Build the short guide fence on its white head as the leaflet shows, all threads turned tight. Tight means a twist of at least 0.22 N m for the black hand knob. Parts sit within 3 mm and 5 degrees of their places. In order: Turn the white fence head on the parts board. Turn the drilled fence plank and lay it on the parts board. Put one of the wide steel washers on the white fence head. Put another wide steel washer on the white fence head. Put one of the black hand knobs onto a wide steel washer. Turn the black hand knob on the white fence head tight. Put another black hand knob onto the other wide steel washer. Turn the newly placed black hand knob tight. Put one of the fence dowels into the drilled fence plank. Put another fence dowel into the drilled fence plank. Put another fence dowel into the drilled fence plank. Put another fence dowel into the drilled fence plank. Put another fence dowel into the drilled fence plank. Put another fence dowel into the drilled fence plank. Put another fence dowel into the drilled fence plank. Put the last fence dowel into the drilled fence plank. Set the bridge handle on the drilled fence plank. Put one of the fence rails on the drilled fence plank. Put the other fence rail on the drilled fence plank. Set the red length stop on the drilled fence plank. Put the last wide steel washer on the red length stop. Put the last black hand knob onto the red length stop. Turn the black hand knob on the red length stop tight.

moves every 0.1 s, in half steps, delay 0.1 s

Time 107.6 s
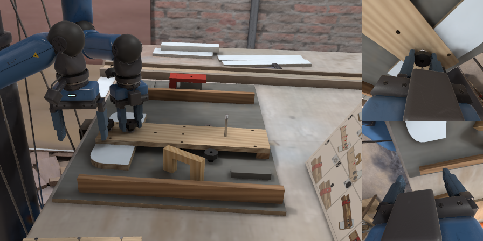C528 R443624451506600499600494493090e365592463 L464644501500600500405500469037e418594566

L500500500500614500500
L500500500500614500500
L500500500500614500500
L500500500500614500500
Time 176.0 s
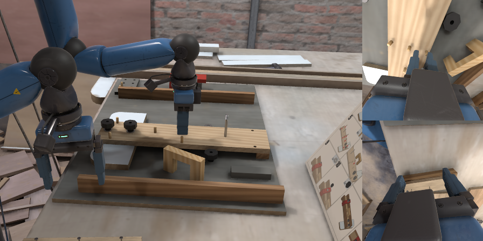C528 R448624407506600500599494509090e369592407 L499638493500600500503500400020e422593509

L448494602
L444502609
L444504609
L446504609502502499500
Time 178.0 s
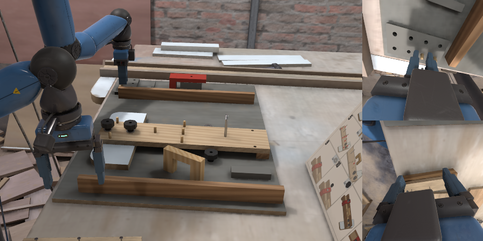C528 R448624407506600500599494509090e369592407 L447650598500600500501500400020e415593524

hold
L500500500
hold
L500500500500500500480
hold
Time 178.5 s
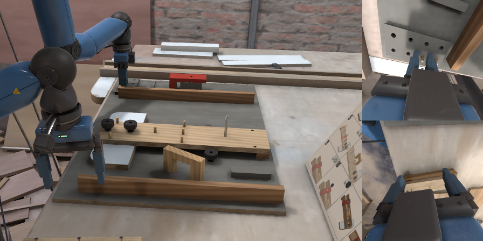C528 R448624407506600500599494509090e369592407 L447651597500600500501500400020e415593524

hold
hold
L500500500
hold
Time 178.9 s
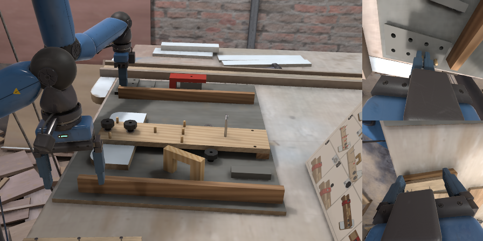C528 R448624407506600500599494509090e369592407 L447651597500600500501500400007e415593524

L500498500
L500486500
L503470497
L518456484
L536450468
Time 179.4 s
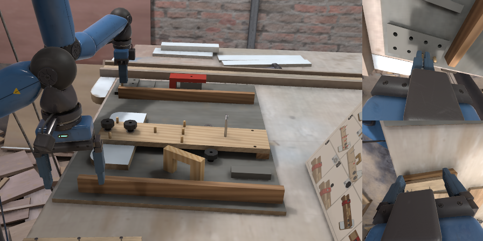C528 R448624407506600500599494509090e369592407 L449645596500600500501500400007e416593523

L560456450
L580464434
L588476425498502501500
L590486424
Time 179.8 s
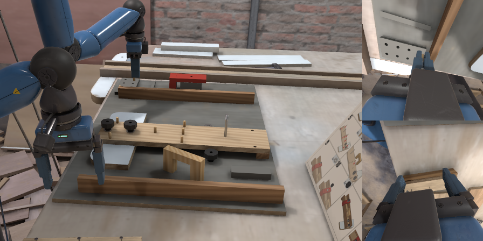C528 R448624407506600500599494509090e369592407 L465637582499600501500501400007e417593520

L590494424
L590498426499502498500
L592502424
L592502424
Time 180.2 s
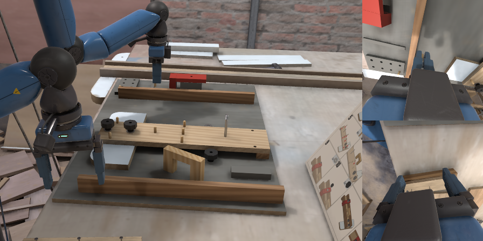C528 R448624407506600500599494509090e369592407 L485636565499600501499501400007e421593520

L592502424
L592502424498502499500
L592504424
L592504424499502498500
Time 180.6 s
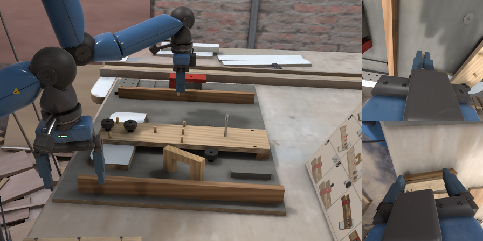C528 R448624407506600500599494509090e369592407 L507637546499600500498500400007e431591520

L592502424
L592502424
L592502424
L592502424498502499500
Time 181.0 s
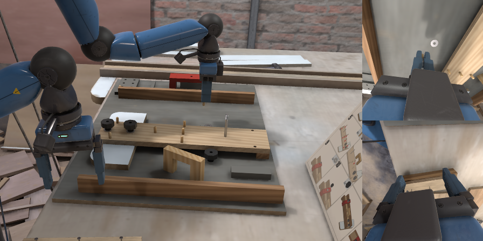C528 R448624407506600500599494509090e369592407 L524638531499600501497501400007e446586518

L594502425
L592502426499502498500
L590500426
L583500430
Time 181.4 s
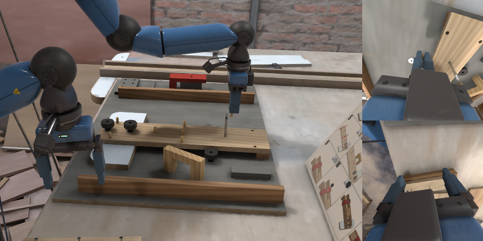C528 R448624407506600500599494509090e369592407 L545638514499600500496500400007e465576513

L565500445
L543500464
L522498483
hold
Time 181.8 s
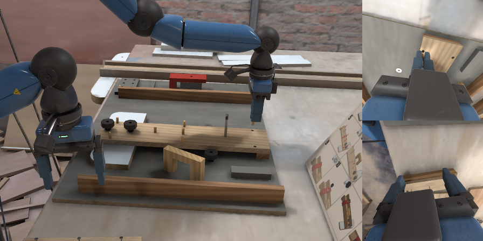C528 R448624407506600500599494509090e369592407 L555639505500600500496500400007e476566509

hold
L501500502
hold
hold
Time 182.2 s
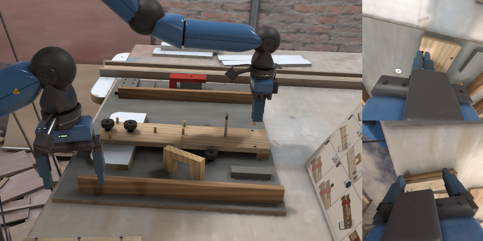C528 R448624407506600500599494509090e369592407 L555638505500600500496500400007e476566509

L496508501
L492516500
L494516500
L498512501
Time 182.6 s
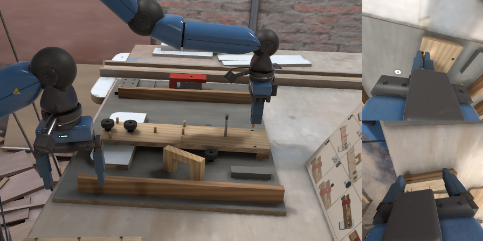C528 R448624407506600500599494509090e369592407 L554641505500600500496500400007e475567509

L500510500
L500510500
L500508500
L500506500
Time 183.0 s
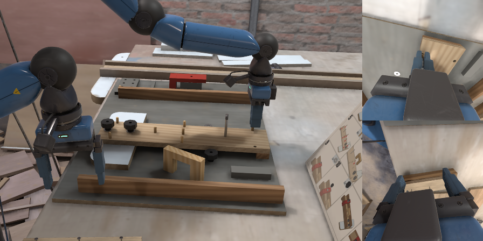C528 R448624407506600500599494509090e369592407 L554643505500600500496500400007e476566509

hold
hold
hold
L498506501
L499510502500502500513
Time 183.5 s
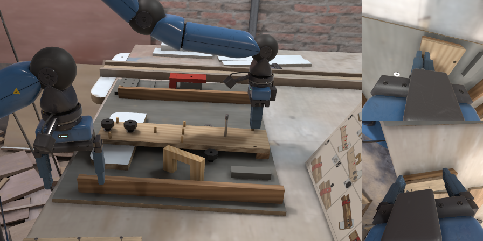C528 R448624407506600500599494509090e369592407 L554644505500600500496500400007e476566509

L499508502
hold
hold
L500496500
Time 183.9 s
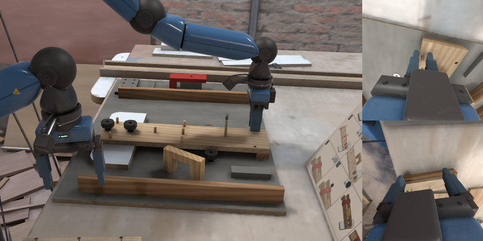C528 R448624407506600500599494509090e369592407 L554646506500600500495500400020e477565509

L499484498
L496470501
L478464517
L452466536501498502500
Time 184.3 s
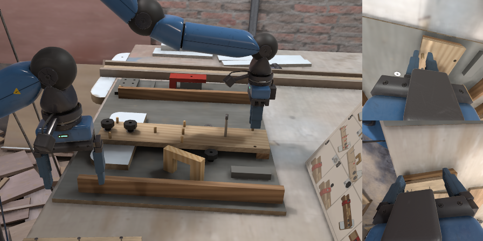C528 R448624407506600500599494509090e369592407 L553641506501600500495500400020e472570510

L427480556
L410496569500498500500
L401504574
L401504574
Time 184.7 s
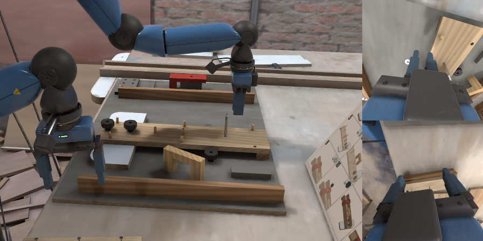C528 R448624407506600500599494509090e369593407 L537637519501600500497500400020e454583515

L401504574
L403506574501498502500
L403506574
L401504574
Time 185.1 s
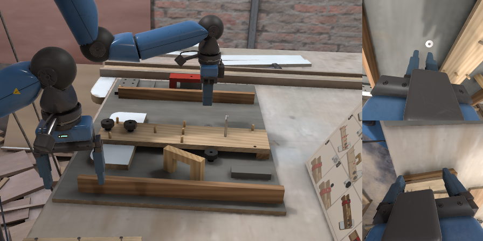C528 R448624407506600500599494509090e369592407 L515638535501600500498500400020e435590518

L401504574501498502500
L401504574
L401504574
L403504574
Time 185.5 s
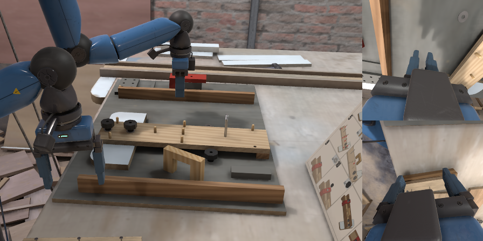C528 R448624407506600500599494509090e369592407 L494639552500600499498499400020e421593518

L403504574502498501500
L402504576
L404504576500498500500
L401504574
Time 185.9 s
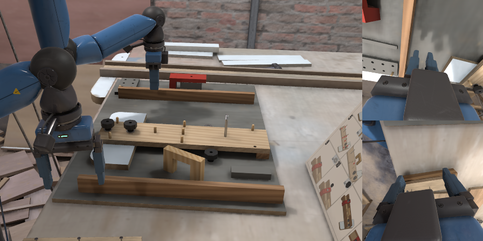C528 R448624407506600500599494509090e369592407 L473640568501600500500500400020e414594515

L402504576
L405506573503498503500
L422520560
L442536543
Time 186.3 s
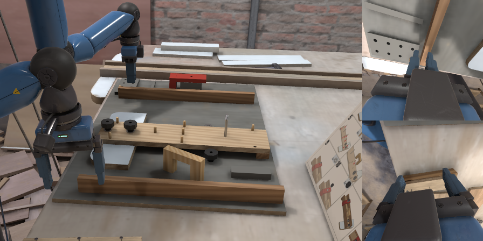C528 R448624407506600500599494509090e369592407 L452641584501600500501500400020e413594516

L468548525
L490550509
L501532502500500500500
L500510500
